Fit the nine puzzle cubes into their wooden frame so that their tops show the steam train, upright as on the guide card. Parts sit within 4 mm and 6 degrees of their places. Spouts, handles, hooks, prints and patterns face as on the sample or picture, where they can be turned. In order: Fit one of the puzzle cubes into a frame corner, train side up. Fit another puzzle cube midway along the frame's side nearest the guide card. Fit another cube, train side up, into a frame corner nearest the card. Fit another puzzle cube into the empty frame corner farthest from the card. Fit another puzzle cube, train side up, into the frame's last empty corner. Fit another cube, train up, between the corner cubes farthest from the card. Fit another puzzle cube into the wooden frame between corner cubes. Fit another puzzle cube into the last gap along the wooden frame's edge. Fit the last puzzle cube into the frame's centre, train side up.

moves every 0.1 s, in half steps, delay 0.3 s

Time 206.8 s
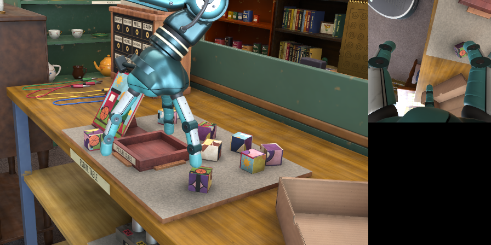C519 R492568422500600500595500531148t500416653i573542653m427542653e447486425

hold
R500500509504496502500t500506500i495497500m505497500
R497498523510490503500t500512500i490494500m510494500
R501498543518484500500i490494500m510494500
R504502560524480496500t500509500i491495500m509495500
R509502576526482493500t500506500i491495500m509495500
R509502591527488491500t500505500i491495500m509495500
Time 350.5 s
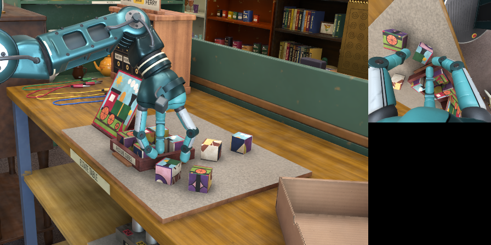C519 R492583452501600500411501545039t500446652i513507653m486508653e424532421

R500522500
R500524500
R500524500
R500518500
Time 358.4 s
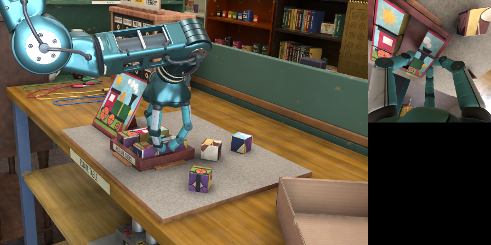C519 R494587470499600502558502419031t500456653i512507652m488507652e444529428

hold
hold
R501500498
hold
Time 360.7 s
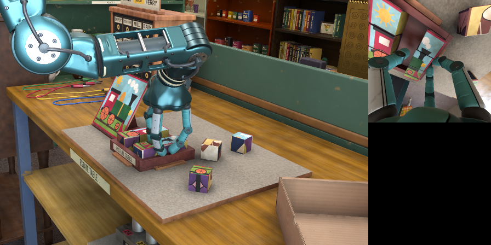C519 R495588469500600502558502419039t500444653i512507653m488507653e444529428

hold
Rt500502500
hold
R500498500
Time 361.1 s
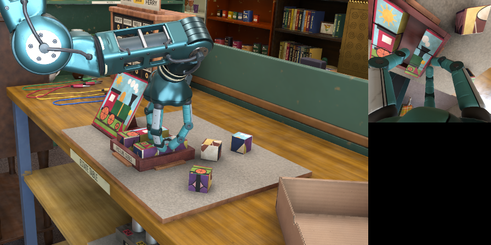C519 R495585469499600502558502419039t500444653i511506652m487508653e444529428

R500488500e498490499
R500474500e498474499
R500460500e498462499
R500458500e498458499
R500464500e498460499
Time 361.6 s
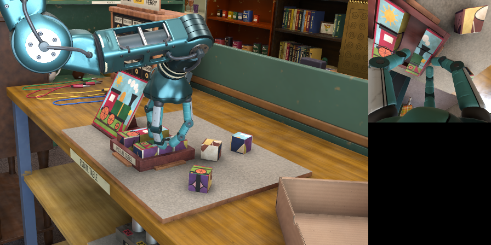C519 R495583469499600502558502419038t500446653i512507652m487507652e444528428

R500480500e498474499
hold
hold
hold
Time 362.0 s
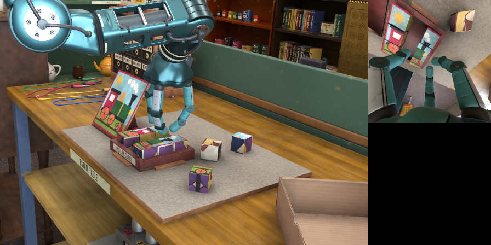C519 R495575469499600502558502419038t500446653i512507652m487507652e444520428

hold
R505500494500488497500
R512502486501476493500
R517504480502462486500
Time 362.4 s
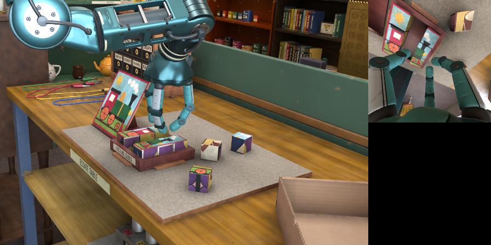C519 R495575469499600502558502419038t500446653i512507652m487507652e444519428

R521506478501452477500
R521506478502446470500
R521508481500446466500
R518508481498444465500
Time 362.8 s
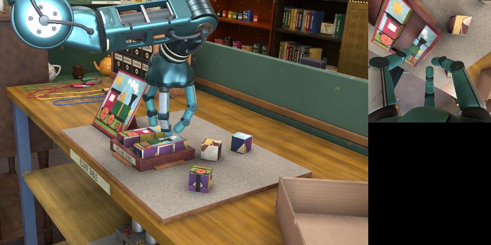C519 R498576466507600504573498432038t500446653i512507652m487507652e445518428

R517506483497442466500
R517506483494442469500
R517504483489442473500
R514504483486440476500
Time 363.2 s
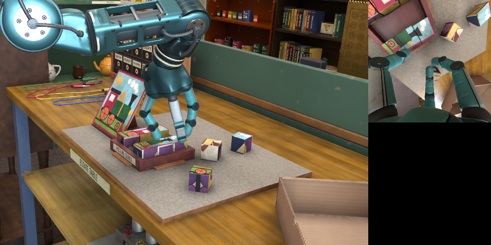C519 R503577462528595510591477466038t500446653i512507652m487507652e442520426

R513504485485438480500
R514502486482436485500
R514502486479436488500
R514502486480436493500
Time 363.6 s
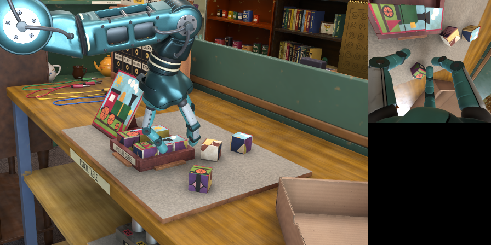C519 R506578458540590518590458509038t500446653i512507652m487507652e438520425

R516502484477438499500
R517502483473440504500
R518502484472440508500
R518502484472442515500
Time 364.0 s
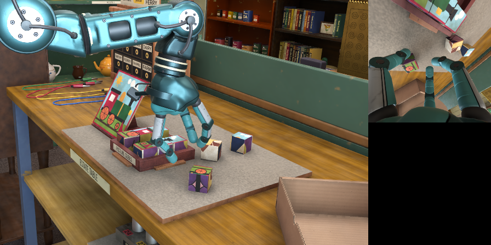C519 R509579455536590524572457554038t500446653i512507652m487507652e439520426

R520502483469448521500
R518504481468458526500
R514508483470468527500
R508516491479482522500
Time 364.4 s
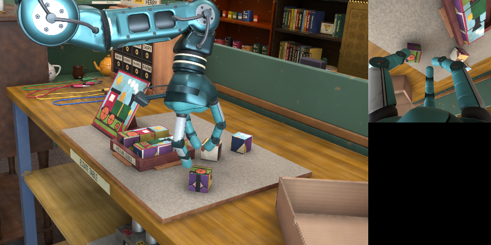C519 R513579451519597517544476587038t500446653i512507652m487507652e447518429

R503520497490492512500
R498514499496496505500
hold
hold
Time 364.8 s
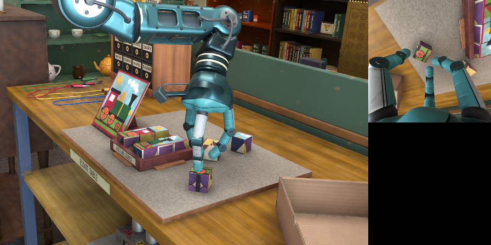C519 R515582448500600501528499596038t500446653i512507652m487507652e460511436

hold
hold
hold
hold
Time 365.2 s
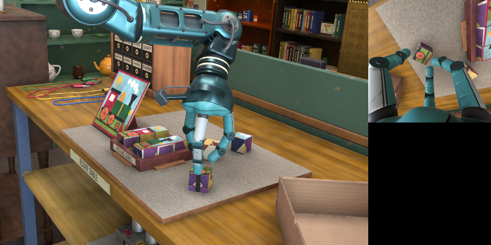C519 R514583447499600500526500596038t500446653i512507652m487507652e461510437

R499506502
R499514502500502497500
R499520502
R498524499
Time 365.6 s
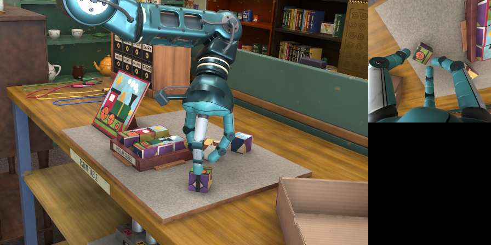C519 R514583448499600500527500596038t500446653i512507652m487507652e461510437

R500522500
R500518500
hold
hold
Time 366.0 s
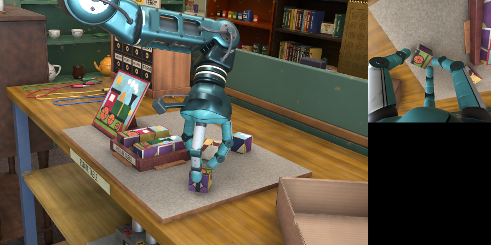C519 R514588448500600500527500596038t500446653i512507652m487507652e462510438

hold
R500500500t500511499
hold
Rt500510499
Rt500508500
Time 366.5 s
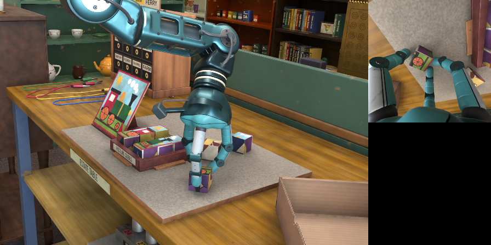C519 R514589448501600500527500596038t500446653i512507652m487507652e462509438

Rt500508500m501499500
Rm502499500
hold
Rm503498499
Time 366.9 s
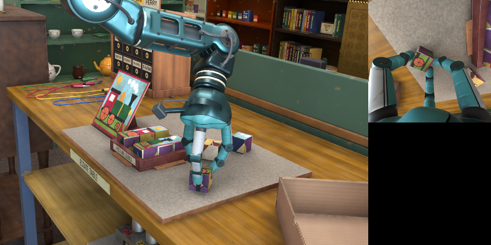C519 R514589448501600500527500596032t500455652i512507652m487507652e462509438

Rm504498499
Ri499499500
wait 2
R500486500500498500500
R499472502500494500500
R489466507500480500500
R478468513499466502500
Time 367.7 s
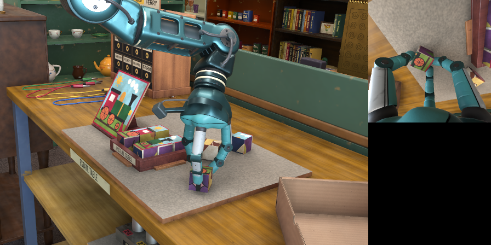C519 R514589448501600500527500596032t500456653i513507653m488507653e462509438

R468474520499452502500
R462480523500442500500
R460486524500438500500
R464488522500438500500
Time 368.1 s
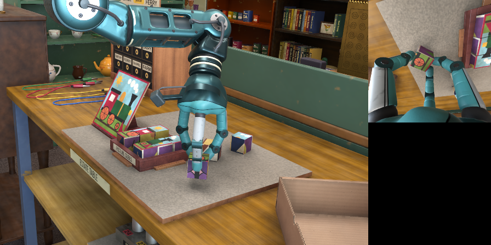C519 R511582450500600500510500600032t500456653i513507653m488507653e457512437

R466490522500436500500
R466490522500436500500
R466490522500436500500
R468492520500438500500
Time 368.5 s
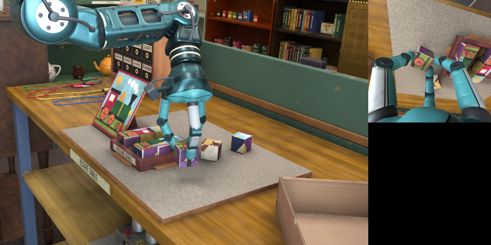C519 R503579455500600500465500594032t500456653i513507653m488507653e444518434

R469492521500438500500
R469492521500436500500
R469492518500436500500
R469492518502436501500
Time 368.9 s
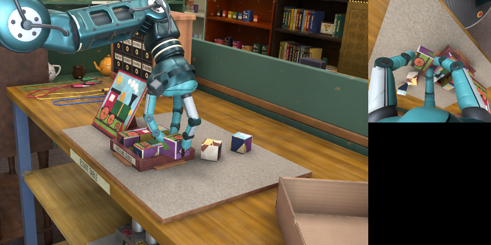C519 R496577459500600499427501568032t500456653i513507653m488507653e434521429

R468492520502436501500
R466492522502436501500
R465494523500438500500
R465494523500438500500
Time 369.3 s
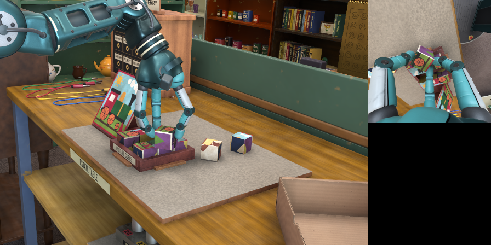C519 R490576463500600500404500527032t500456653i513507653m488507653e426522423

R462492523502438501500
R460492524502440501500
R462498523500446500500
R466506522500454500500
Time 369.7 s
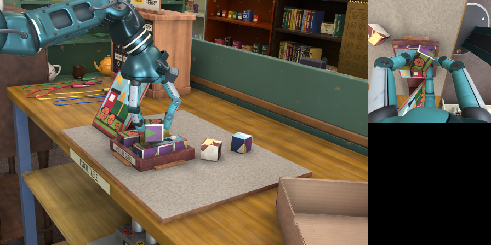C519 R482574468500600499402500482032t500456653i513507653m488507653e421522418

R478514513502470501500
R492520504502486501500
R500514500
hold
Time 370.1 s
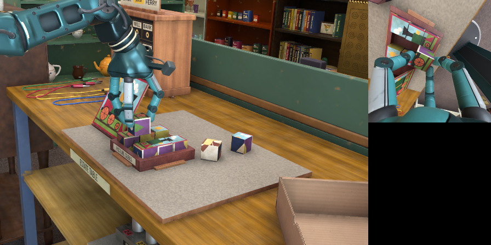C519 R475574473500600499415500447032t500456653i513507653m488507653e417522414

hold
R500500500
hold
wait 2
R504500498508500506500
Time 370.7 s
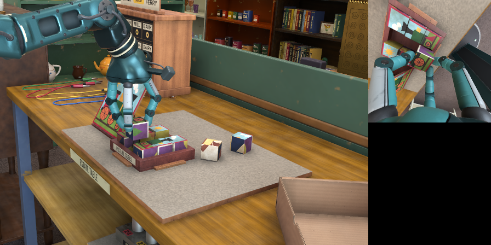C519 R474577473500600500417500445032t500456653i513507653m488507653e417522413

R505500497514500512500
R505502494518500513500
R504504495515500510500
R503508497511500506500
R500508500503500503500
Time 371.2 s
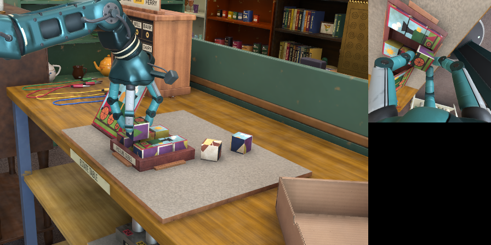C519 R475577473495600506417499445032t500456653i513507653m488507653e416522414

hold
R500502500
R503500497
R504500495
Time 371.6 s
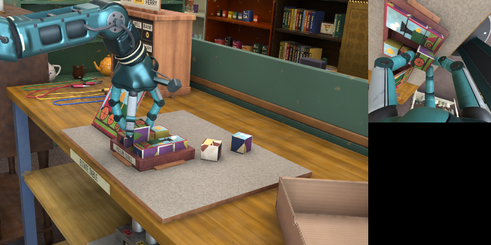C519 R475578473491599512417499444032t500456653i513507653m488507653e415522413

hold
hold
R497502500494500495500
R496504505486500491500
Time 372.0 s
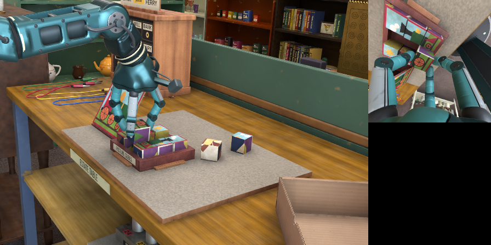C519 R476578472491599512417499445032t500456653i513507653m488507653e415522414

R495504506483500489500
R498504506485500490500
R497504503492500494500
R499506502
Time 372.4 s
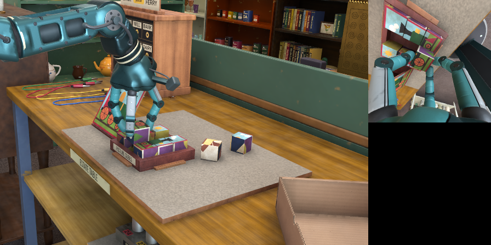C519 R475579473495600506417499445032t500456653i513507653m488507653e416522413

R500516500
R499524502
R499528502
R499528502
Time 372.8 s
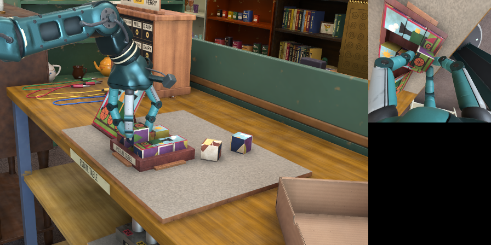C519 R475580473499600501417500445032t500456653i513507653m488507653e417522414

R502524501
R500518500
R497508497
R495502496
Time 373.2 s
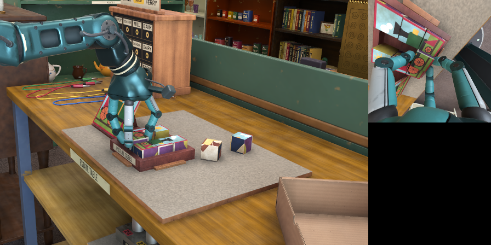C519 R475586473498600501417499445032t500456653i513507653m488507653e417522414

hold
hold
Rt500489500m499501499
Rt500488501i499500499m498501500
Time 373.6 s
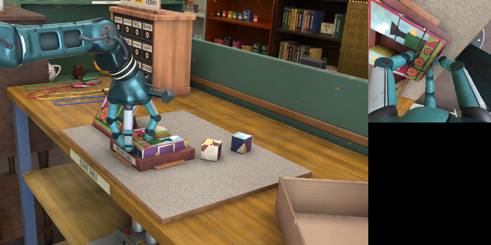C519 R475588473499600501417500445031t500456653i512507653m488507653e417522414

Rt500488501i500500499m497502500
Rt500492499m499501500
Rt500499498m501500499
Rt500502498
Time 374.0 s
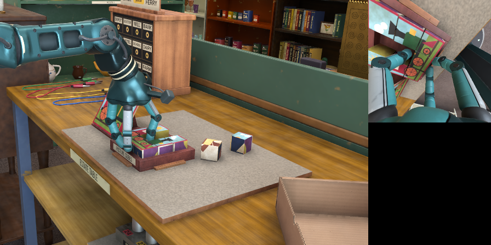C519 R474588473499600501417499445038t500446654i512507652m487507653e417522413

Rm502499500
Rt500502500
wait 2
R498484499
R500468500
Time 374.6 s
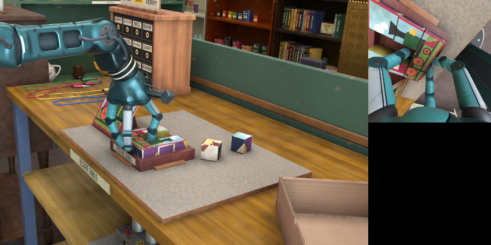C519 R474588473499600501417500445039t500445652i512507652m488507653e417522413

R518458507498506499500
R543454515497512500500
R570454525499520502500
R588458532500524500500
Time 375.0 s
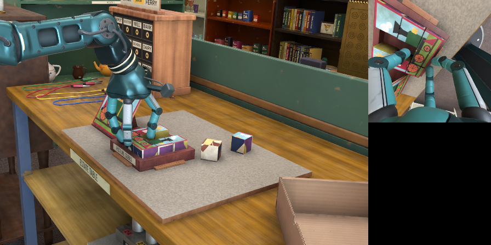C519 R474584473499600501417500445038t500446652i512507652m488507653e416522413

R596462535498528499500
R594464534498532499500
R592466533498534499500
R592466533498534499500
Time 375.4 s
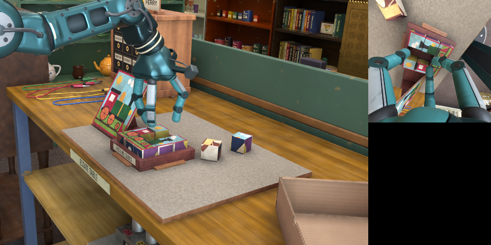C519 R490574478499600501409499458038t500446652i512507652m488507653e425522423

R592466533498532499500
R592466533498532499500
R594466534498532499500
R595466532500530497500
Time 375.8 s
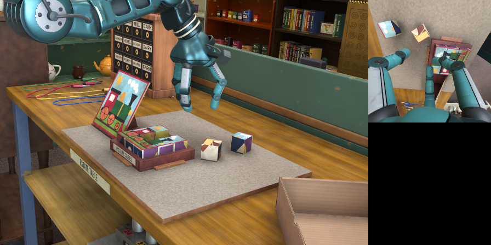C519 R510567485499600500402499481038t500446652i512507652m488507653e442518437

R591466531500526497500
R585468529501522498500
R566476524500516500500
R544486516498508499500
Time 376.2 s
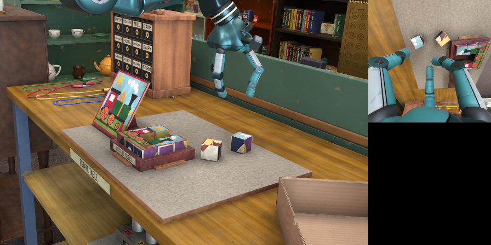C519 R529560492499600500400499504038t500446652i512507652m488507653e459507450

R520494507
hold
hold
hold
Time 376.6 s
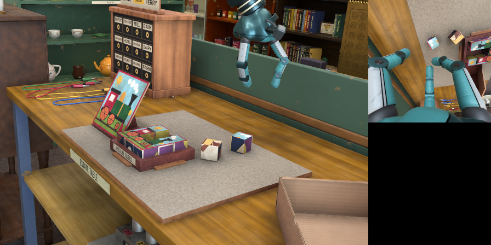C519 R542556497500600499401500513038t500446652i512507652m488507653e472492459

hold
R499508502e500508500
R500522500e500522500
R500536500e500536500
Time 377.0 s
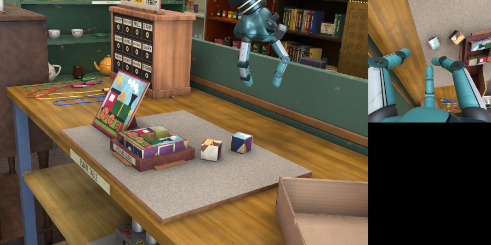C519 R542556497500600499401500513038t500446652i512507652m488507653e473492459

R500548500e502542501
R502552501e502542501
R502550501e502542501
R500546500e500544500
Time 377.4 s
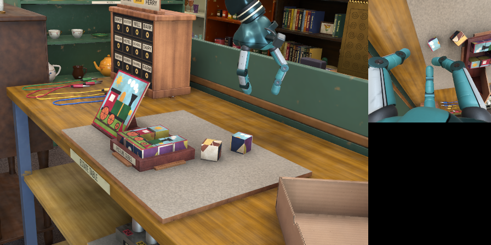C519 R542561497500600499401500513038t500446652i512507652m488507653e473496459

R498544499e500544500
R498540499e498542499
R500538500e500540500
R500540500e500540500
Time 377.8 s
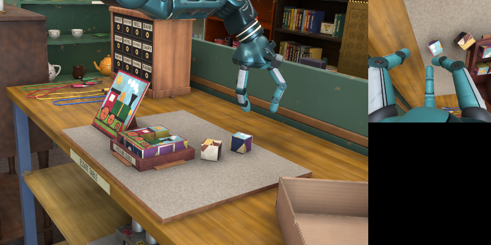C519 R542572497500600499401500513038t500446652i512507652m488507653e473505459

R500538500e500542500
R500528500e498544499
Re498528499
R500502500
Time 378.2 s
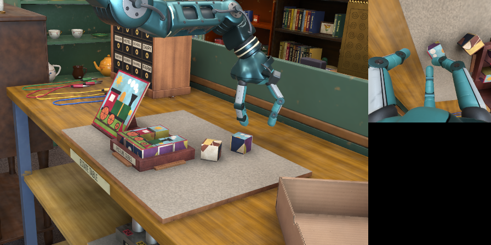C519 R542581497500600499401500513038t500446652i512507652m488507653e473513459

hold
hold
hold
Rt500508500i508505501
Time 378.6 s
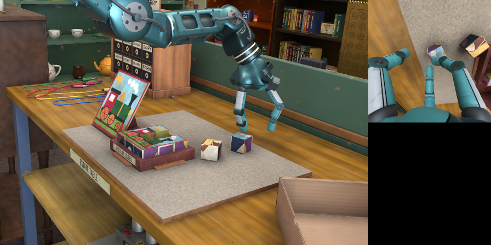C519 R542583497500600499401500513038t500446652i512507652m488507653e473519459

Rt500517501i507504499
Rt500512503i508505500
Rt500511503i510506501
Rt500512502i511507502
Rt500516500i511507502
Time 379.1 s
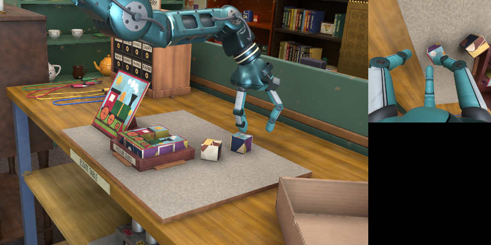C519 R542583497500600499401500513037t500453653i517510652m488507653e473519459

Rt500517498i511506501
Rt500517497i511506500
Ri511506500
Ri511506499
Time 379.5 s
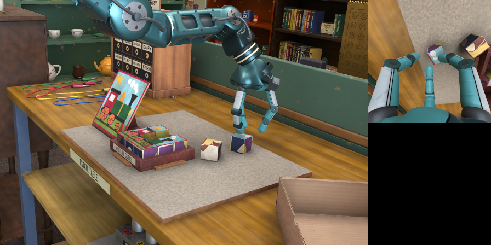C519 R542583497500600499401500513035t500469656i528516653m488507653e473519459

Ri510506499
hold
hold
hold
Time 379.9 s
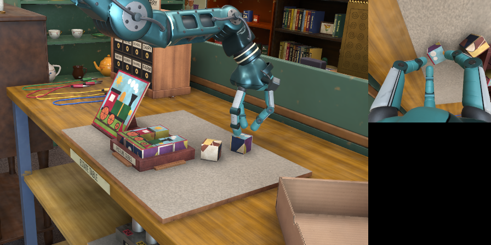C519 R542583497500600499401500513033t500485653i540523654m488507653e473519459

hold
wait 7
R500508500502502501500
R500514500503500500500
R500520500
